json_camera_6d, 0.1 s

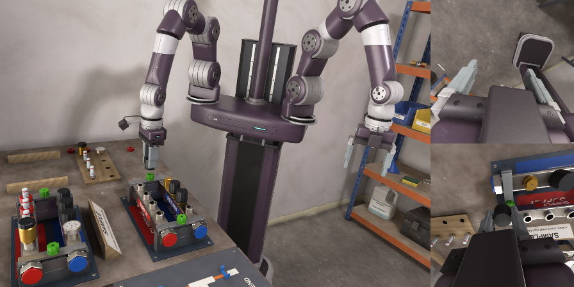R -214 60 1079, -11 92 36, 54 36 -76, 34. L 443 70 972, -10 93 36, -93 -22 29, 94. Base. Camera 600, 10 -93 -36
{"right": {"position": [-0.214, 0.060, 1.079], "rotation": [0.836, -0.110, 0.537, 0.537, 0.365, -0.761], "gripper": 0.034}, "left": {"position": [0.443, 0.070, 0.972], "rotation": [-0.352, 0.309, -0.884, -0.931, -0.216, 0.295], "gripper": 0.094}, "base": [0.000, 0.000, 0.000]}

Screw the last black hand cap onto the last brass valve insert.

{"right": {"position": [-0.168, 0.067, 1.055], "rotation": [0.638, -0.217, 0.739, 0.763, 0.309, -0.568], "gripper": 0.030}, "left": {"position": [0.443, 0.070, 0.972], "rotation": [-0.351, 0.308, -0.884, -0.931, -0.216, 0.295], "gripper": 0.094}, "base": [0.000, 0.000, 0.000]}
